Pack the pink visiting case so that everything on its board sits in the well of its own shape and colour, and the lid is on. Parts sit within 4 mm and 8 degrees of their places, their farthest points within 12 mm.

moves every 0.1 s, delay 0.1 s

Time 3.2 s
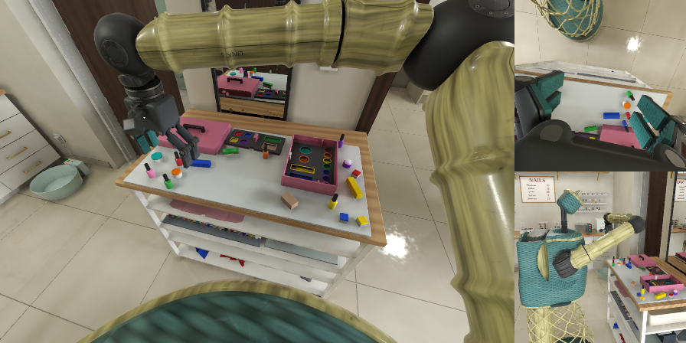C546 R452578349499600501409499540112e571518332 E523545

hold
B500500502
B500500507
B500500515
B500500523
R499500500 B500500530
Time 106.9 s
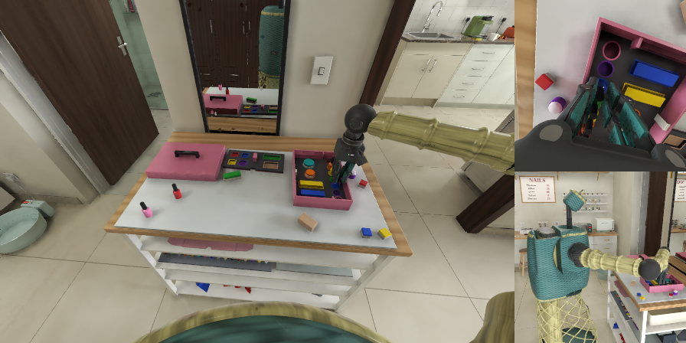C543 R582629391500600500401500511020e669564309 E493543

R503479512500505500526
R507484526500510500500
R511491537500515500500
R514496545500518500500e487497519
R515499548500519499500e484500523
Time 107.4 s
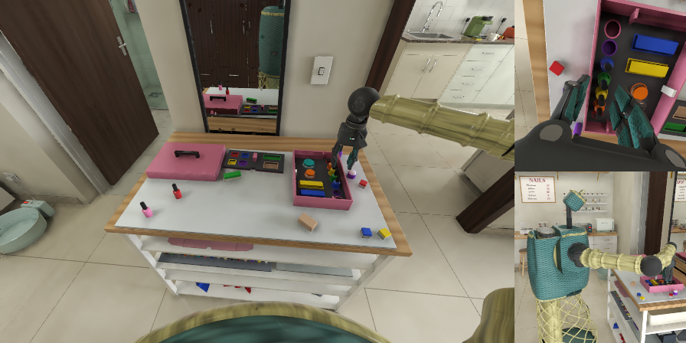C543 R586622402500600500403500525046e666561313 E493543

R515500548500519499500
R514500548501519499500
R514499547501519499500
R514500545501518500500
R512502538501515500500
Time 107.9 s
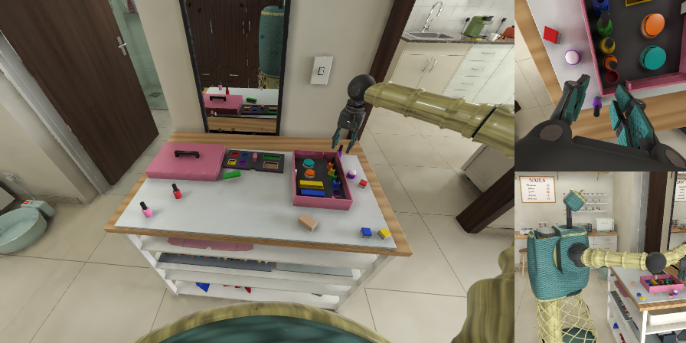C543 R595621430500600499420501560046e657559326 E493543

R509504530501512499500
R505505520501508499500
R503506511501504499500
hold
R500501500
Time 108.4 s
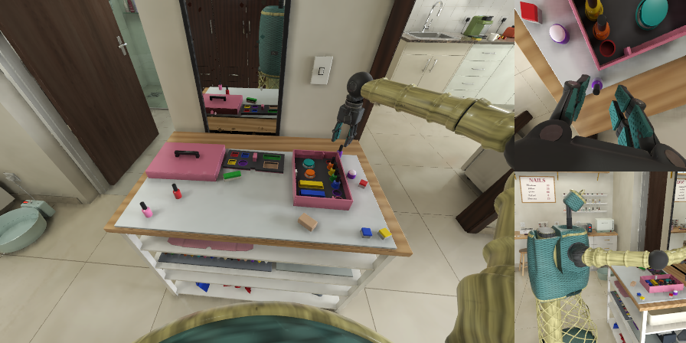C543 R600624442500600499431501572046e650559333 E493543

R499500500501500500500
hold
hold
R500500499500502500500
R501500499500505500500
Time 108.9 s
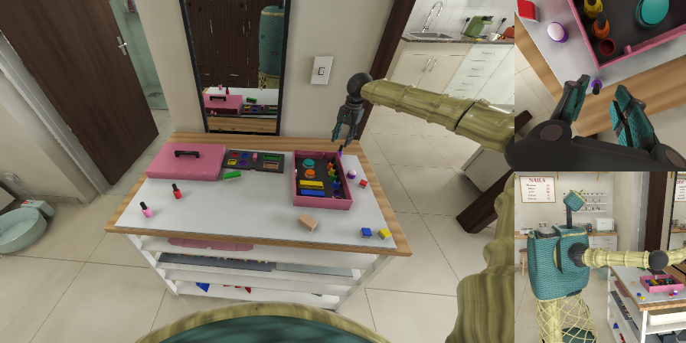C543 R599624442500600500431500572046e650560333 E493543

R502502499500508500500
R503504500500509500500
R503506500500509500500
R503508499500508500500e502506499
R501512499e501507500
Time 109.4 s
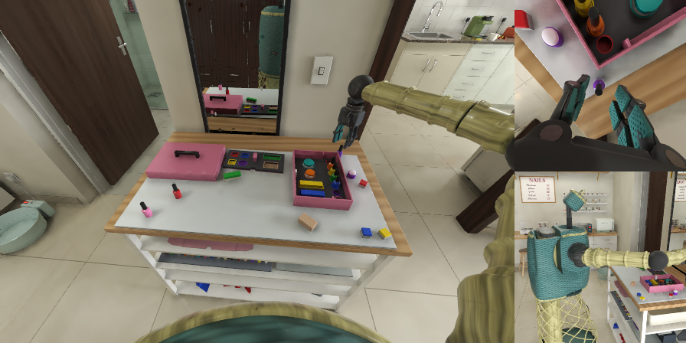C543 R601626442500600500443500582046e650560333 E493543

R500515500e500507501
R499512500
R499507499
R499502499
hold
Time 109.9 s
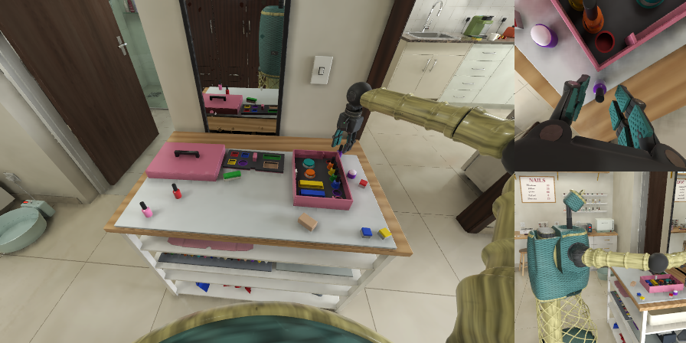C543 R601632441500600500444500583046e650563333 E493543

R499500500500500499461
hold
hold
hold
hold
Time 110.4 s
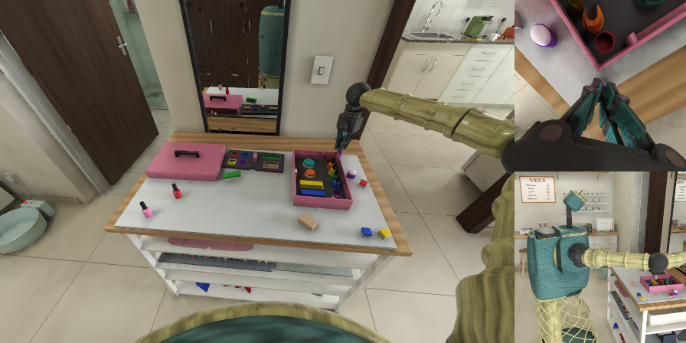C543 R601632442501600500444501583009e650563333 E493543

hold
R500493500500500500497
R500486500
R499475499
R498466497500501500500
R495460487500505500500
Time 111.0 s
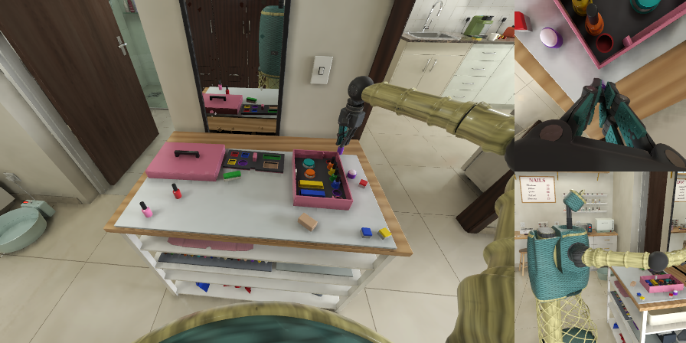C543 R601625441500600500445500583009e650561333 E493543

R492461475500508500500
R488469463500512500500
R485479455500515500500e520497476
R484488450499517500500e521503475
R483494449499517500500e519502476
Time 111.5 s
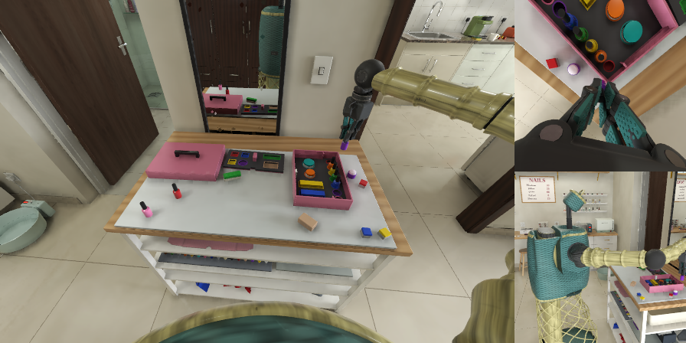C543 R595609424500600501463499593009e657555324 E493543

R483498449499517500500
R483499448499517500500
R483500448499517500500
R483502449499517500500
R484505454499516501500
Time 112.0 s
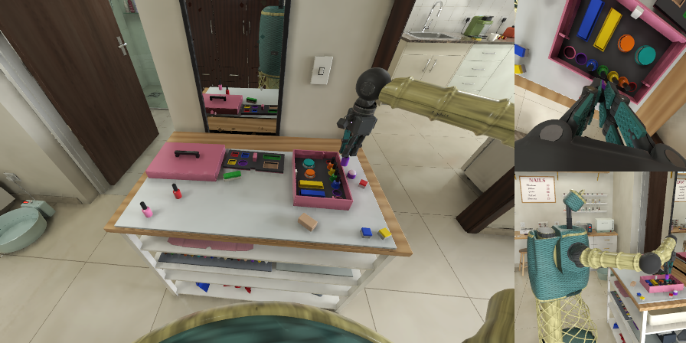C543 R586608397501600501493499600009e667556311 E493543

R487510460499513501500
R491518473499509500500
R495526486499505500500e503511497
R498530495
R499530499
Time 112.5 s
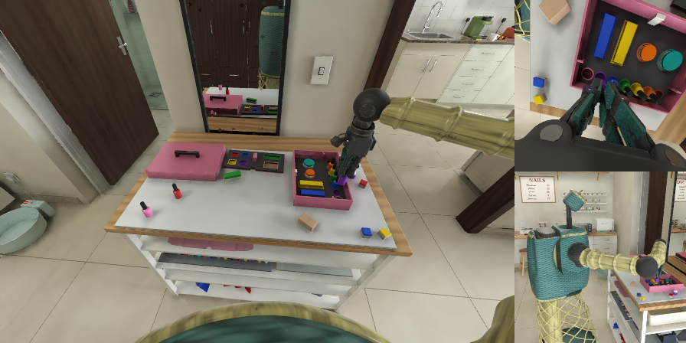C543 R581617382501600500511500599009e671559304 E493543

R500521500
R499513500
R499505499
hold
hold
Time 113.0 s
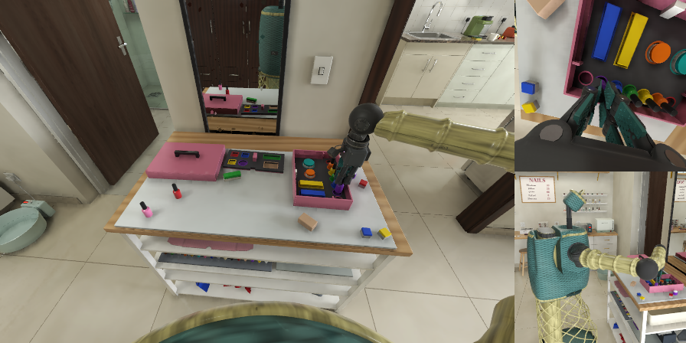C543 R581626382500600500511500599009e671562304 E493543

R499500500
R499502500
R499504501
R499505501
R499505500
R500505499
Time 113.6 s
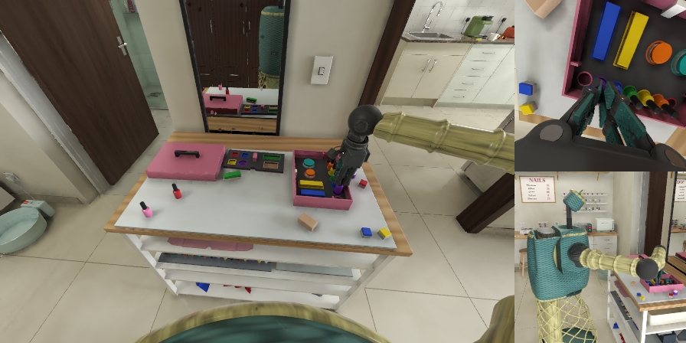C543 R581627383500600500511500599009e671562305 E493543

R500504499
R500504500
R499505500
R499505500
R499504500
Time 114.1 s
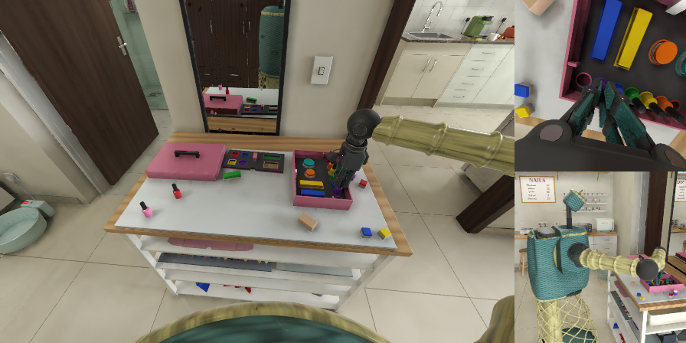C543 R581630383500600500511500599009e671563305 E493543

R499502500
hold
R500501499
hold
R500501499500500500511
R499500500
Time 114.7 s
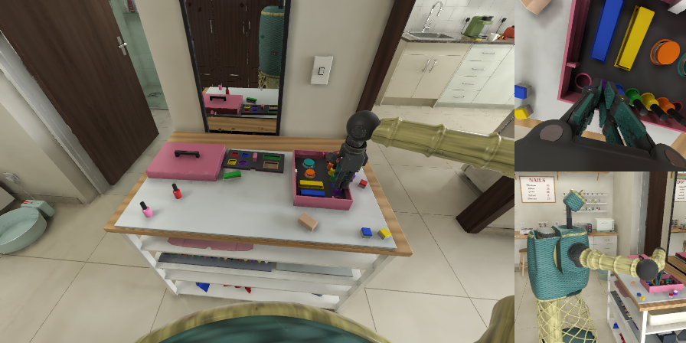C543 R581631383500600500511500599009e671563305 E493543

R499499500
R499498500
hold
hold
hold
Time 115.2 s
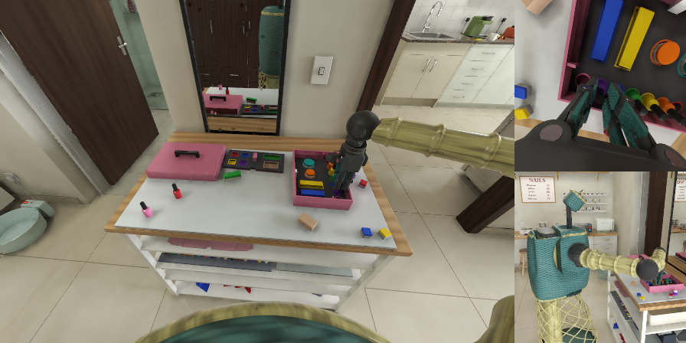C543 R581631383500600500511500599020e671563305 E493543

R500494500
R499487500
R496480499
R491477499500500500526
R477482500
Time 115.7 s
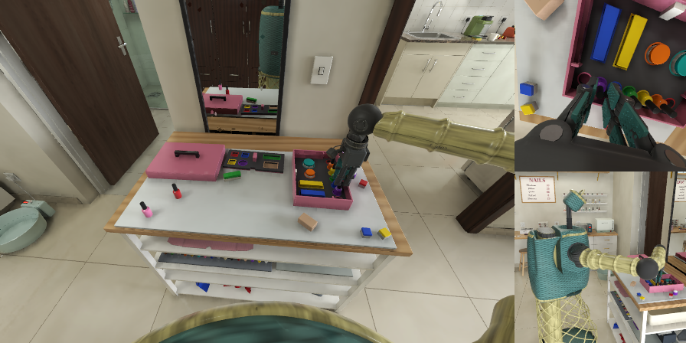C543 R580626383500600500511500599020e671562305 E493543

R462489500e483493527
R450495500
R445499499
R444500499
R444500499
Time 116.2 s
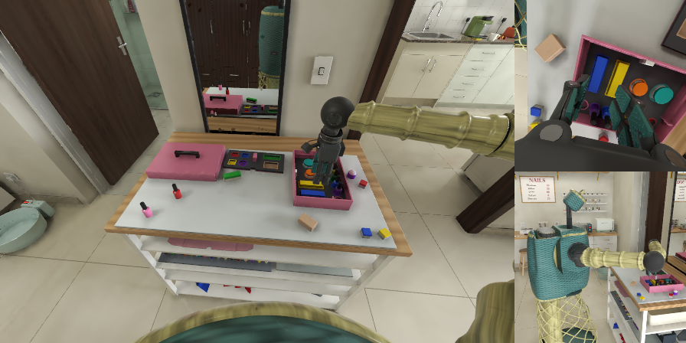C543 R557621383500600500511500599046e661557319 E493543

R444500499e463492538
R444500499e461494537
R444499499e458493536
R444499499e457493534
R444500499
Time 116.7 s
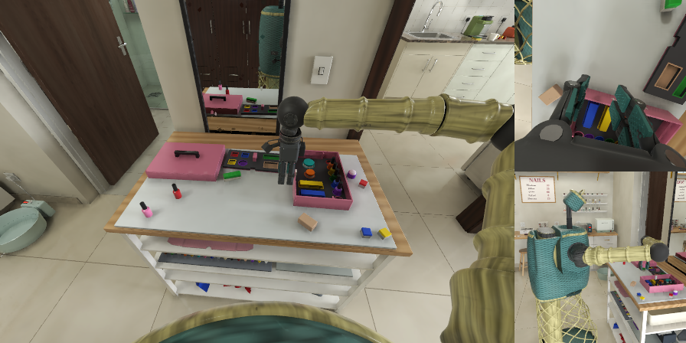C543 R527621383500600500511500599046e640551340 E493543

R444500499
R444500499
R445500499e450497526
R445500499e450500524
R445500500e450499521
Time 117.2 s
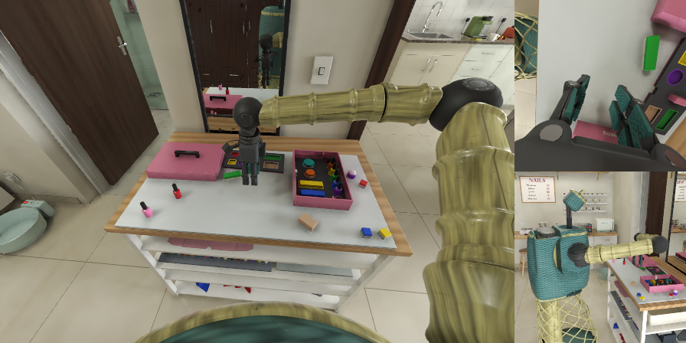C543 R496621383500600500511500599046e615547357 E493543

R444500500e448499519
R444499499
R444499499
R445500499
R445500499e448501509
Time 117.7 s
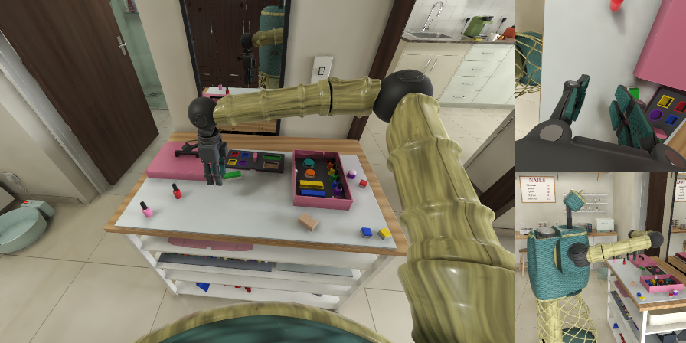C543 R466621383500600499511500599046e586546367 E493543

R445500500e447503507
R445500500e447504505
R448500500e449502502
R456501499e457503500
R466503500e467506500
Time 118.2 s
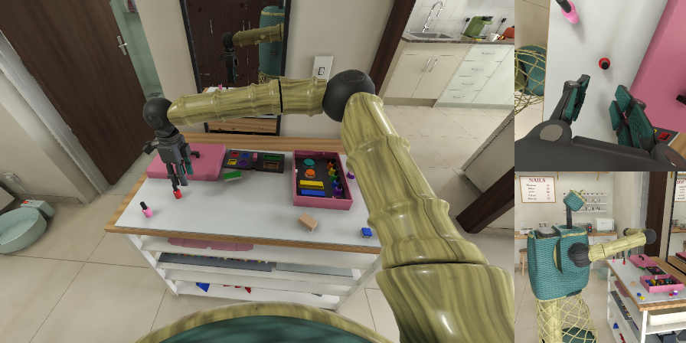C543 R437621383500600499511501599046e557547371 E493543

R479505500
R489506500
R496504500
hold
hold
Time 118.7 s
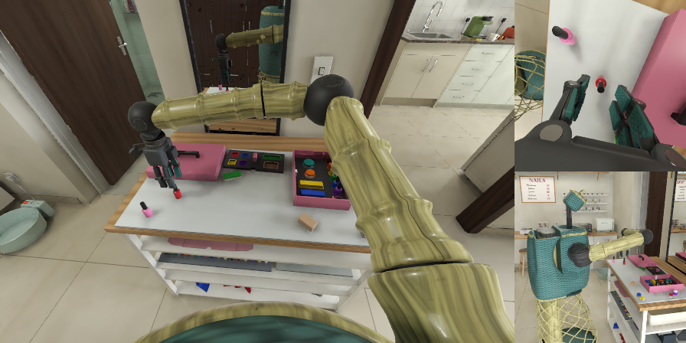C543 R428623383500600500511500599046e546550371 E493543

hold
hold
R501500500
hold
hold
R500500500
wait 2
R499503501
R499507501
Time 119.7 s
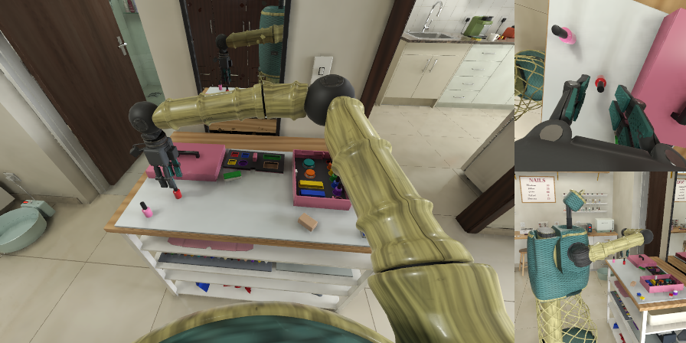C543 R429623383500600500511500599046e547550371 E493543

R499512500
R499515500
R499515500
R500512500
R500508500
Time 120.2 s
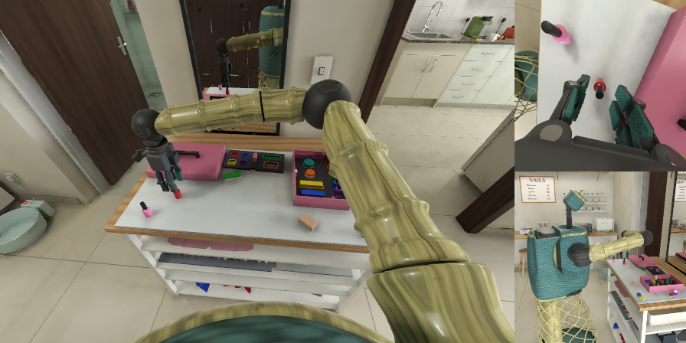C543 R428630384500600500511500599046e546553371 E493543

R500504500
R500502500
R500501500500500500461
hold
hold
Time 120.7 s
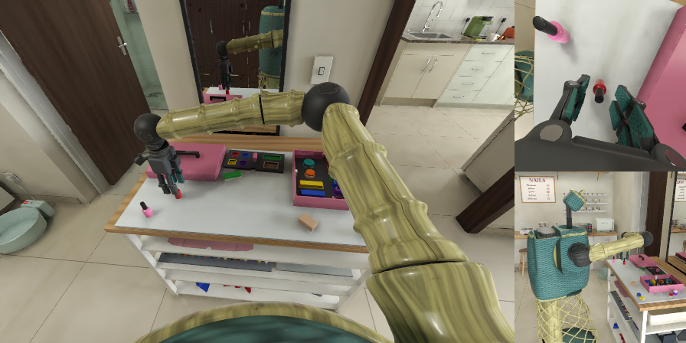C543 R428632384500600500511500599046e546554371 E493543

hold
hold
hold
R500499499500500500497
hold
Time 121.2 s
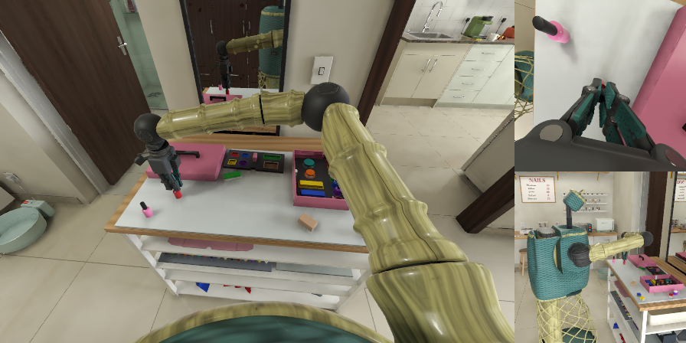C543 R428632384500600500511500599009e546554371 E493543

hold
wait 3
R500494500
R502487501
R507477502
R514470504
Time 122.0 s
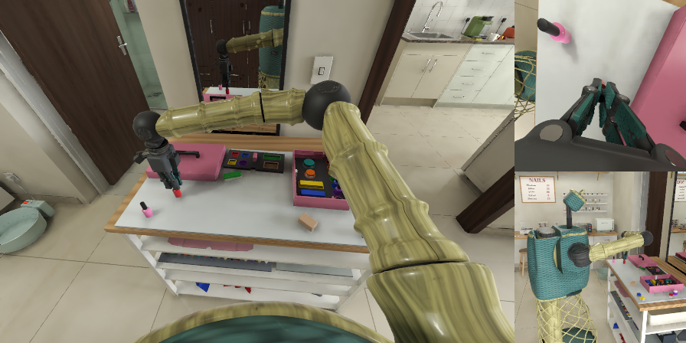C543 R429630384500600500511500599009e546553371 E493543

R526468507
R537469511
R544475513
R548481514e545494497
R549488514
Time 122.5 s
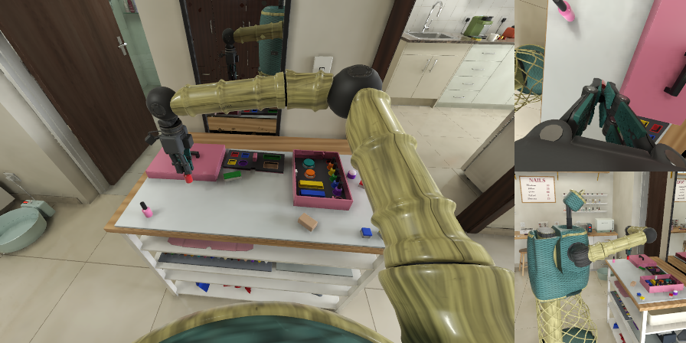C543 R444614388499600500511500599009e562544370 E493543

R550492515
R551494515
R551495515
R551497515e544503490
R551499515e543505489
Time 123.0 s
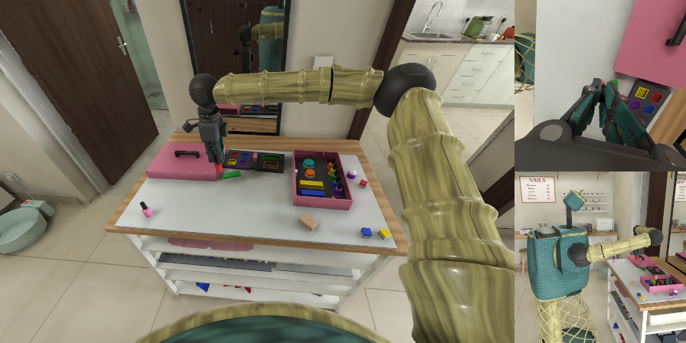C543 R472609396499600500511500599009e588543366 E493543

R551500515e541506488
R551499515
R550499514
R550499515
R551500515
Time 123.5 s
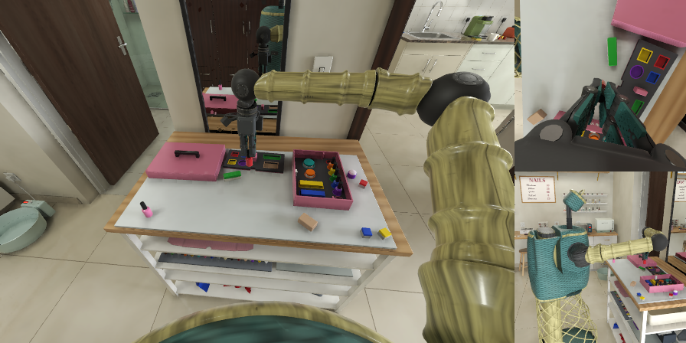C543 R497609403499600500511500599009e611545358 E493543

R551500515e536507482
R551500514e532508483
R550500515e531506482
R550500515e530506481
R551499515
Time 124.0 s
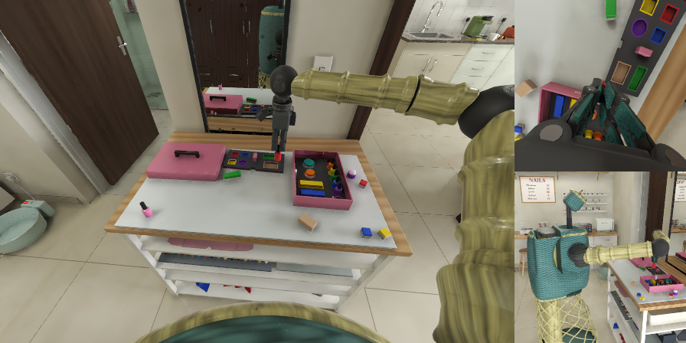C543 R528609411499600500511500599009e630549348 E493543

R551499514
R550499514
R549500515
R550499515e521507483
R551499515e519508484
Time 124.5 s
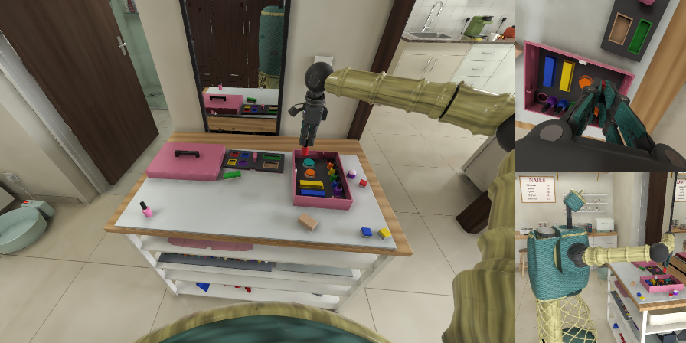C543 R556609419500600500511500599009e644551338 E493543

R550500514
R546503514
R540507512
R528515508
R516522504
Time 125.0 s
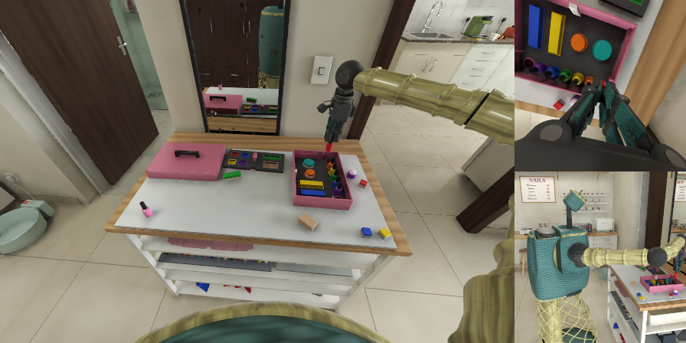C543 R582611426500600500511500599009e652554329 E493543

R505527502
R500527500
R499521499
R499513499
R499505500
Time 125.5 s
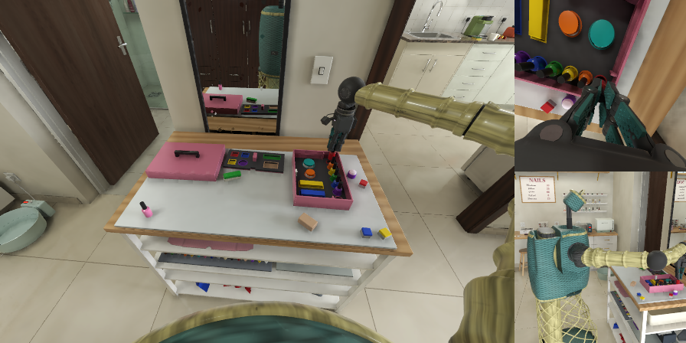C543 R586624427500600500511500599009e654559329 E493543

hold
hold
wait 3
R499499499
R498499499
hold
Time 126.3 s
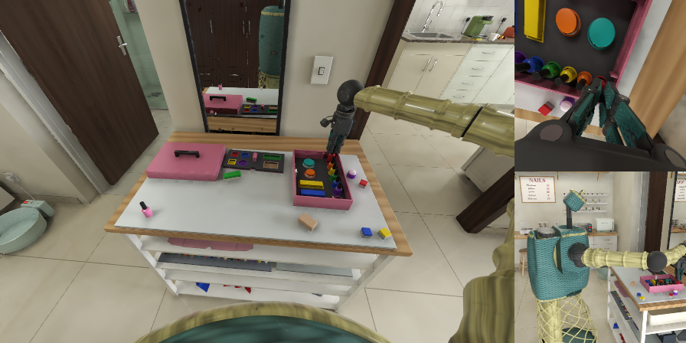C543 R586625427500600500511500599009e654559329 E493543

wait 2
R500500500
R501503499
R501505499e502507499
R500505499e501506500
R500505500
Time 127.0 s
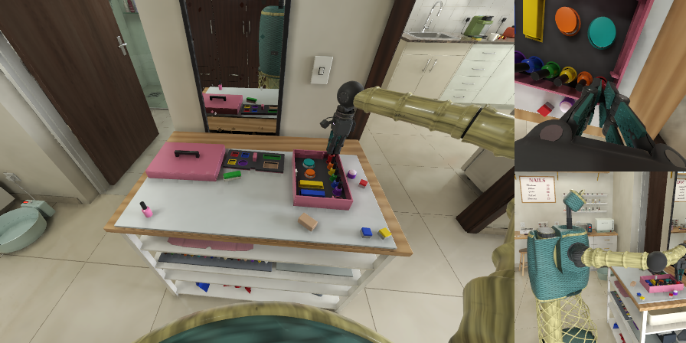C543 R586627427500600500511500599009e654560329 E493543

R499505500
R499505500
R499504500
R500504500
R499505499
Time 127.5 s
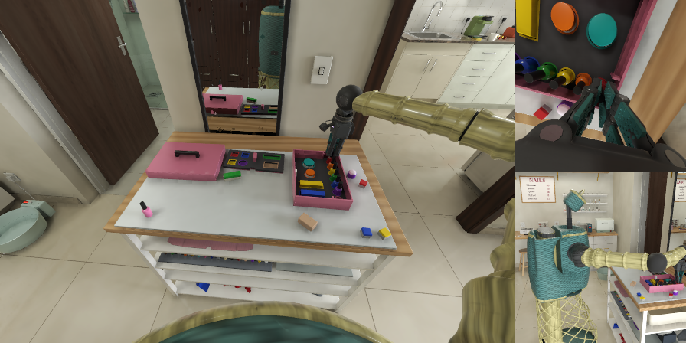C543 R586629427500600500511500599009e654562329 E493543

R499504499
hold
hold
R500500500500500500511
R500499500
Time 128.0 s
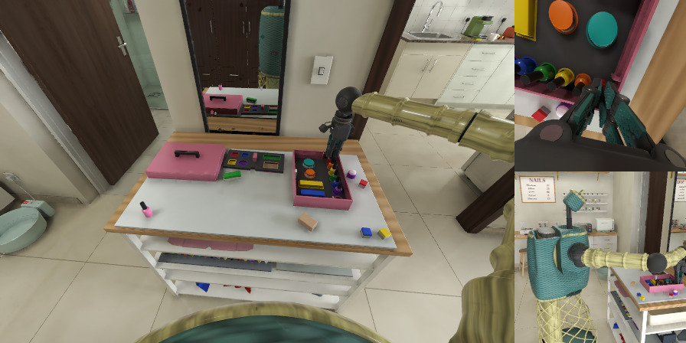C543 R586631427500600500511500599009e654562329 E493543

hold
hold
hold
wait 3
R499494499
R498487499
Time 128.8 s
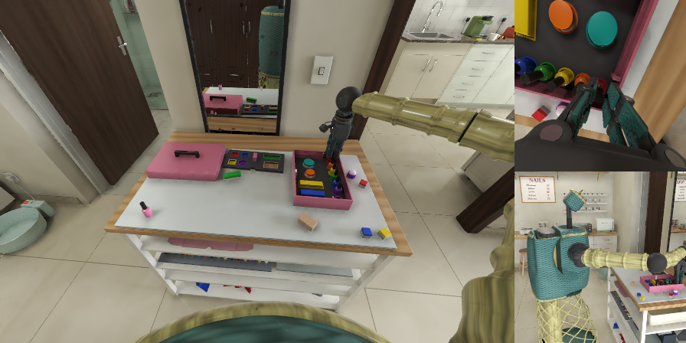C543 R587631427500600500511500599020e654562329 E493543

R494480498
R487477495500500500526
R473482490
R460489485
R451495482e487497513
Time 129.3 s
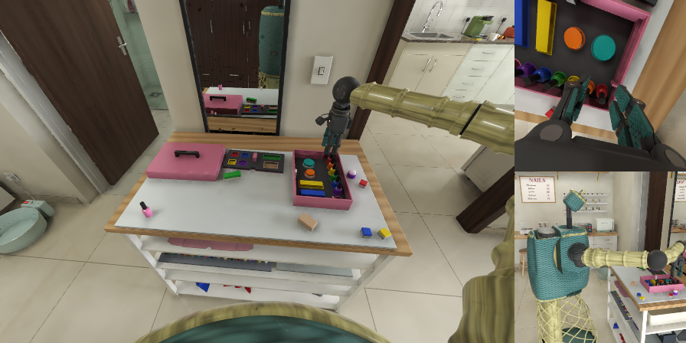C543 R578621424500600500511500599046e653558330 E493543

R449499480
R448501480
R448499481
R447499480
R448500480e477498519
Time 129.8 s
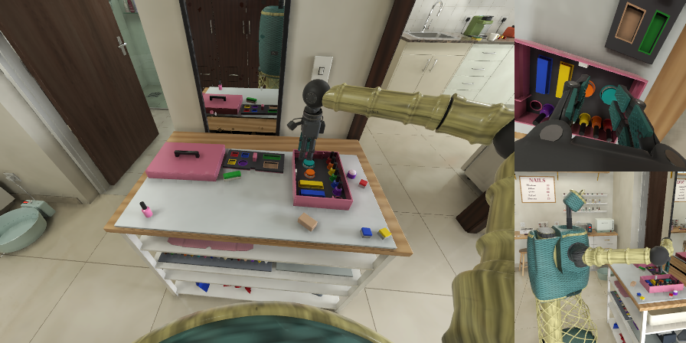C543 R550621414500600500511500599046e644555338 E493543

R449500480e475500520
R449500481
R448499481
R447500480
R448500480
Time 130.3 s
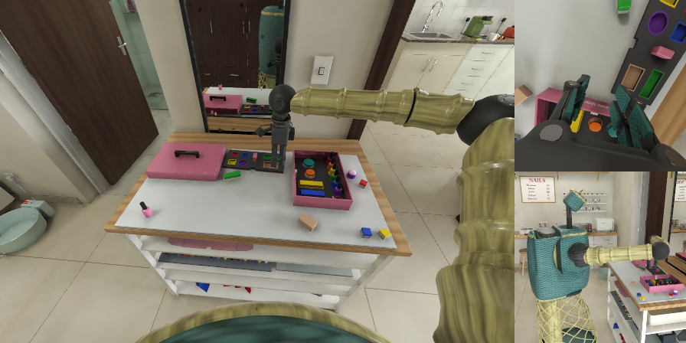C543 R522621404500600500511500599046e630553349 E493543

R449500480e464499520
R449499480
R448500481
R448499481
R448500480500500500500
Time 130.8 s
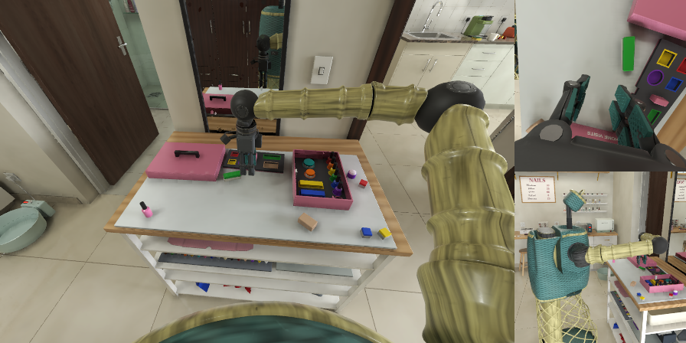C543 R494621394500600500511500599046e610550360 E493543

R448500480e456499515
R448500481e455502514
R449500481
R449500480
R448500480
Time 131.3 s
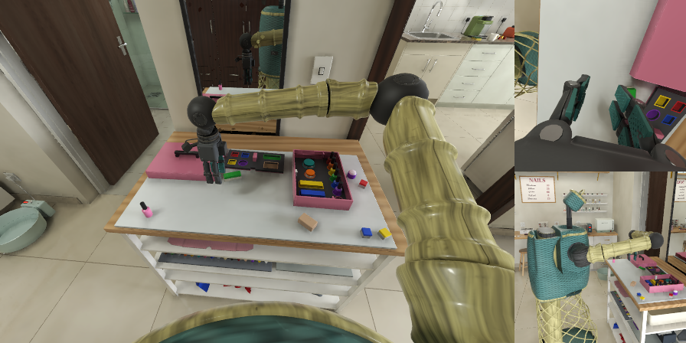C543 R466621384501600500511500599046e585548368 E493543

R448499481
R449500480e452501504
R449500480e451502502
R448500480e450502500
R448500481
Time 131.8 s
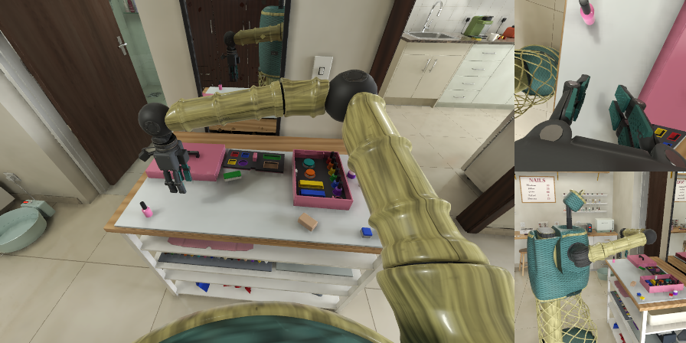C543 R437620374501600500511500599046e558547371 E493543

R450500481
R453500482
R459501484
R468503488
R480505493
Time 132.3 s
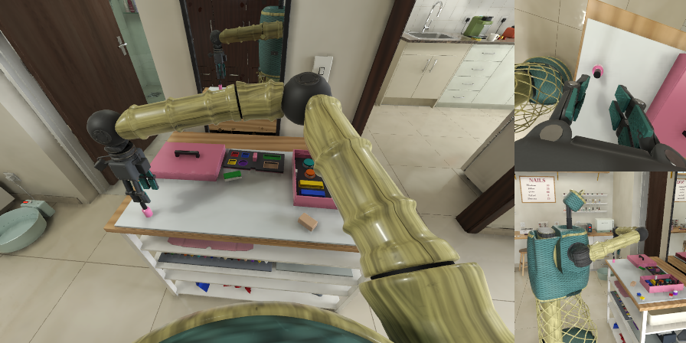C543 R414621365501600500511500599046e532548368 E493543

R490506496
R497504499
hold
R500500499
hold
